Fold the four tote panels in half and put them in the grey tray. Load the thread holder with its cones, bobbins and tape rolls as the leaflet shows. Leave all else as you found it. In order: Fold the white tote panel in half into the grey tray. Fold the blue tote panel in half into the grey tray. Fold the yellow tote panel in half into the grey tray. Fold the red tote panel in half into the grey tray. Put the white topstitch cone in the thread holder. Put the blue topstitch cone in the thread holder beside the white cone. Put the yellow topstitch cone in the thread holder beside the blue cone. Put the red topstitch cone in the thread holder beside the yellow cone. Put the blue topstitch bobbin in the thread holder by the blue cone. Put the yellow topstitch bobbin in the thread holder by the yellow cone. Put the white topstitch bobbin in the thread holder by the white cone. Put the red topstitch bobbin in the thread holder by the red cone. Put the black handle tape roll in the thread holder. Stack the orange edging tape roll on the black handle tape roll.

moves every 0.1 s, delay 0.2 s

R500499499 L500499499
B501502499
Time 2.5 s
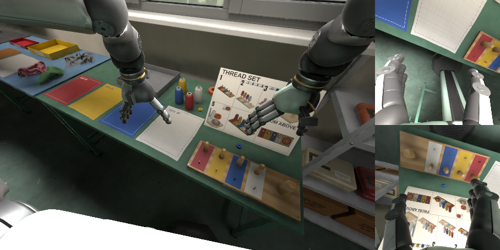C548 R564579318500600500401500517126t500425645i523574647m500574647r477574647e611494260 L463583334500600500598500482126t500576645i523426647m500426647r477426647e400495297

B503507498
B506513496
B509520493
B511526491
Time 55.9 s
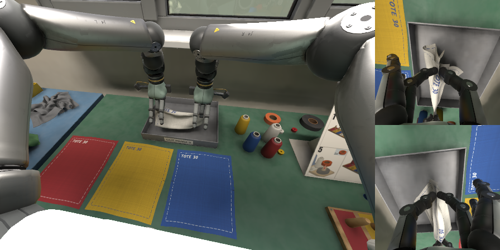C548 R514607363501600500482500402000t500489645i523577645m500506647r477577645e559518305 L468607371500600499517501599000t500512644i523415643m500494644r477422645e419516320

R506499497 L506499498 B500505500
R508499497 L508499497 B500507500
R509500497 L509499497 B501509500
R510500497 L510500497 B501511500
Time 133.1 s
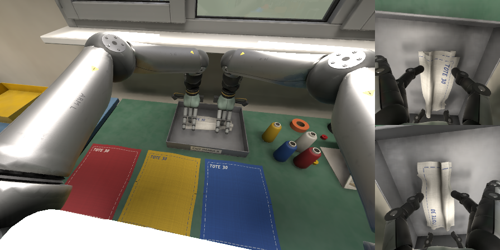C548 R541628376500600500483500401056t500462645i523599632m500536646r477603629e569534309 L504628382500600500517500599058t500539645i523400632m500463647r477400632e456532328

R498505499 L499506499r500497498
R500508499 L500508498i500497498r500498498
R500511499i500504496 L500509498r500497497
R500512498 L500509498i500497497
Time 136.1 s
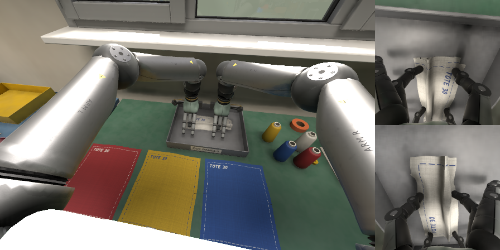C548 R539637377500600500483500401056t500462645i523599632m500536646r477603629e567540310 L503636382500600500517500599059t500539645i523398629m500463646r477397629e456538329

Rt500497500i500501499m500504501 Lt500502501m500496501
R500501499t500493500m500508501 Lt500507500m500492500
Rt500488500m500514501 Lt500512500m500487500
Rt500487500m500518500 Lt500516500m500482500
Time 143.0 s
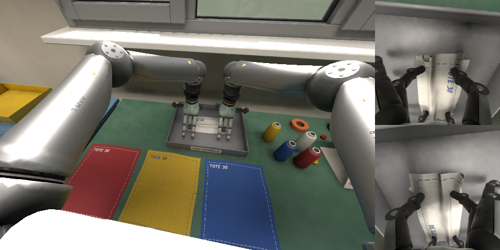C548 R545637374500600500484500401052t500464645i523598633m500534646r477600631e574539309 L504636378500600500517500599051t500536645i523397629m500467646r477399630e453537330

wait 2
Rt500499500 Lt500499499
Ri500504496
Lm500497501
hold
L500503499500500500500
Rt500499500i500504497m500501501 Lt500500501
Lt500501501
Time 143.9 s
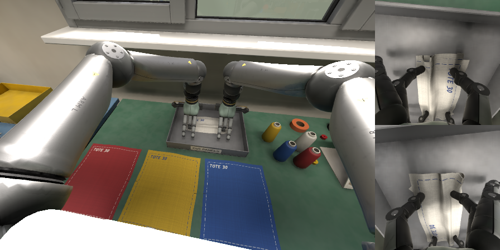C548 R545637374500600500484500401052t500464645i523597634m500534646r477600631e574539309 L504636378500600500517500599051t500535644i523397629m500467646r477399630e453537329

Lm500497502
Rt500499500i500504496 L499503498500500500500
R499502499499500500500 L499503499499500500500
Rt500499500i500504497 L500503499m500496501
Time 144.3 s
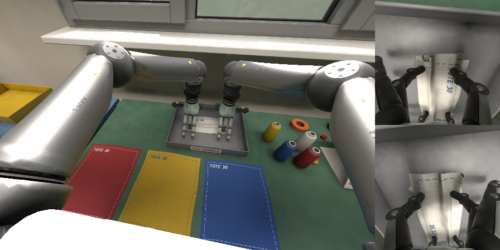C548 R545637374500600500484500401053t500464645i523599632m500534646r477600631e574539309 L504636378500600500517500599051t500535645i523397629m500467647r477399630e454537330

R500503499
hold
Ri500501499
Lt500501500
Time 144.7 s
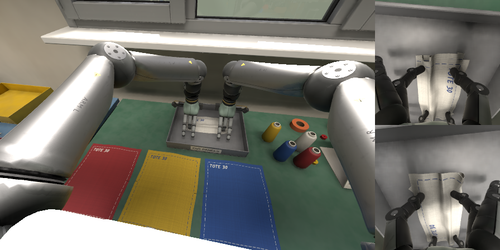C548 R545637374500600499484499401053t500464645i523602630m500535647r477600631e573539309 L504636378500600499517501599051t500535645i523397629m500466647r477399630e454537329

hold
Rt500498500m500502500
Rt500494500m500506500 L499502499499500500500t500505500m500492500
R500503499t500489500m500510500 Lt500510500m500488500
R500503499t500485500m500515500 L500503500t500515500m500484499
R500503499t500481499m500519499 Lt500519500m500482499
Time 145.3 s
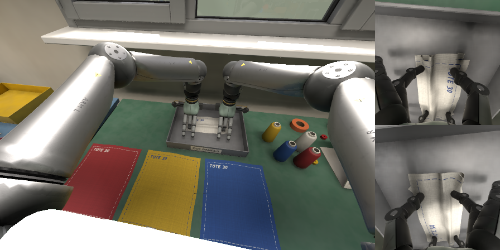C548 R545637374500600499484500401059t500461645i523602629m500537646r477600631e573539309 L504636378500600498517502599058t500537645i523397629m500461647r477399630e454537329

R500503500t500480499m500520499 L499502500t500522499m500481498
Rt500483498m500518499 L499502500t500522498m500485498
Rm500514499 L499502501t500517498m500499500
R500502499t500501500 Lm500506501
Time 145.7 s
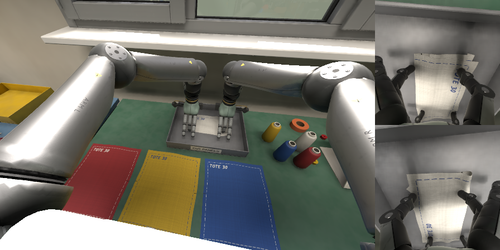C548 R546637375500600499484499401097t500441644i523602629m500556646r477600631e572539309 L504636379500600499517501599098t500557644i523397629m500441646r477399630e454537329

R500502500500500500500t500507501m500503500 L499502500t500506499
R500503499t500508501m500500501 Lt500502500
R500503499t500506501m500497501 L499502500t500499500
R501503499t500506501m500495501 Lt500497501
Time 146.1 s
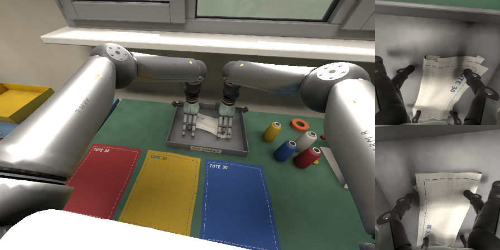C548 R545638375500600499484499401103t500442644i523602629m500562646r477600631e571540310 L504636379500600499517501599101t500565643i523397629m500446646r477399630e455538329

Rt500506501m500493501 L500502500t500496501m500501500
R501504499t500506501m500492501 L500502501t500494501
Rt500506501m500491501 L499503500t500493501
R500503498t500506501m500490501 Lt500493501
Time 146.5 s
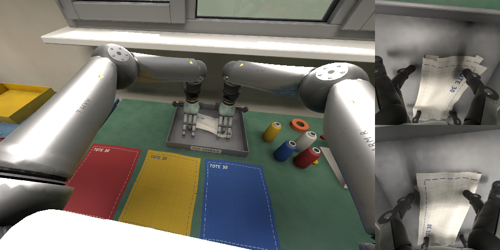C548 R546637376500600499484499401097t500445644i523602629m500560646r477600631e571540310 L504636380500600499517501599097t500562644i523397629m500447646r477399630e456538329

Rm500490501 Lt500493501
Rm500491501 Lt500492502
Rt500505500m500492501 Lt500492502
Rm500493501 Lt500492502
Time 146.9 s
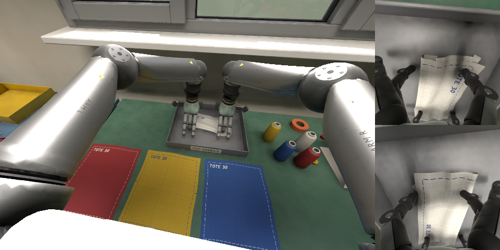C548 R546637376500600499484499401089t500447645i523602629m500553646r477600631e571540310 L504637380500600499517501599094t500558644i523397629m500446646r477399630e456538329

hold
Rm500494501 Lt500493501
Lt500493501
Rt500502500
R501501499t500501500 L499501497
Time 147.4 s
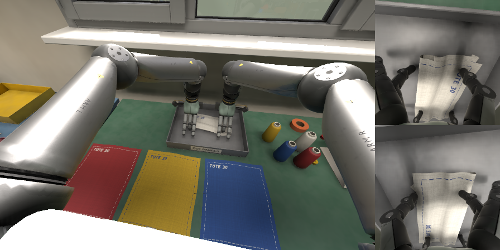C548 R546637376500600499484499401084t500449645i523602629m500552646r477600631e571540310 L504636381500600500517500599090t500555645i523397629m500447646r477399630e455538329

R500497499 L499496497t500494501
R500490498501500500500t500498500m500496501 L500490497
R500483497502500500500t500497500m500499500 L500484497500500500500
R501478495503500499500t500497500m500504500 L500480496t500503499
R500477494m500505499 L499478495501500500500t500505499
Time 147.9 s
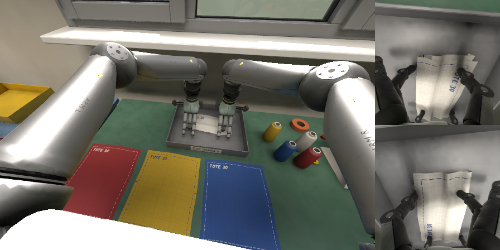C548 R545635375500600499484499401080t500449645i523602629m500547647r477600631e573537308 L504634379500600499517501599085t500550646i523397629m500447646r477399630e455535328

R500477491502500500500 L498478493502500500500
R500478487502500500500t500499500 L498480490
R501480483m500501500 L499481486501499500500
R501482481501500500500 L499482484
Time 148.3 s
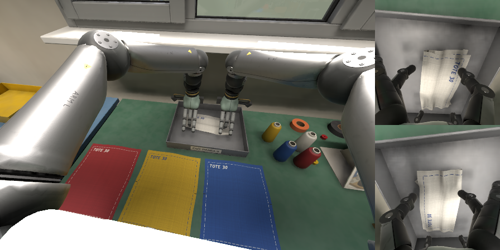C548 R546625373501600503484503401086t500447645i523602629m500551647r477600631e579530305 L504624378500600501517499599089t500553645i523397629m500447646r477399630e451529328

R501484481 L498484483501500500500
R501487480 L498486483
R501489479500500500500 L498489482
R502490479 L497490480
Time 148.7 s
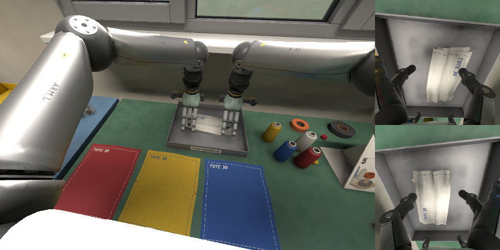C548 R546617365501600505484505401087t500447645i523602629m500552647r477600631e586525301 L503617371500600503517497599090t500554645i523397629m500447646r477399630e445524327

R502491478e511489491 L497491479
R501494478e507486491 L498493480
R501495482e505489493 L498494483
R501497486 L498497487
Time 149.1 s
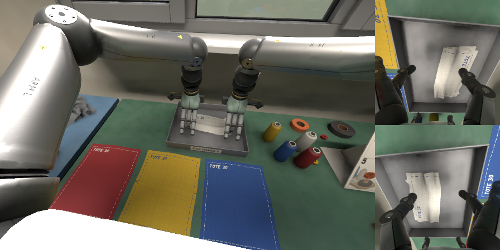C548 R547614356501600505484505401087t500447645i523602629m500552647r477600631e592519297 L502613363500600503517497599090t500554645i523397629m500447646r477399630e439521326

R501499492 L499499492
R500500497
hold
hold
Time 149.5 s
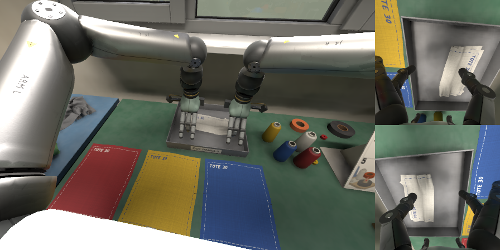C548 R548613352501600505484505401087t500447645i523602629m500552647r477600631e595518295 L502612359500600503517497599090t500554645i523397629m500447646r477399630e438520326

hold
B494500500
B482499500
B471499501
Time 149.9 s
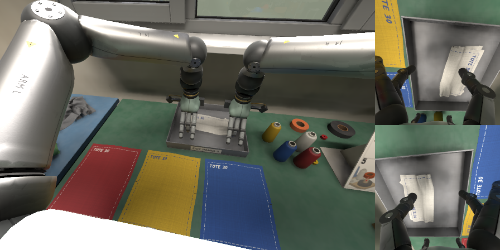C548 R547613351501600505484505401087t500447645i523602629m500552647r477600631e594518294 L501613358500600502517498599090t500554645i523397629m500447646r477399630e437520325

B471499501
B482499500
hold
L501505507
